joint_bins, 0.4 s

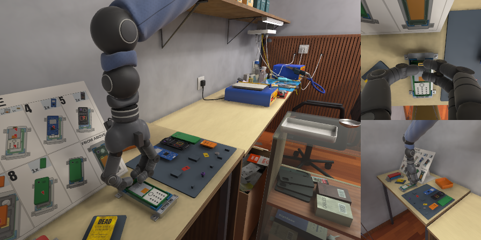R joints 94 -2 -118 99 -62 -1 -87, 610 197 810, 1 1 -100, 12 -99 -1, 6, tips 0 -15 158, 15 14 160, -15 13 159. Torso joints 743. Camera 208 387 1150, 69 -62 -37, -67 -74 -2

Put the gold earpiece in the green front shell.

127 127 127 126 128 128 128 6 128 128 128 128 128 128 128 128 128 128
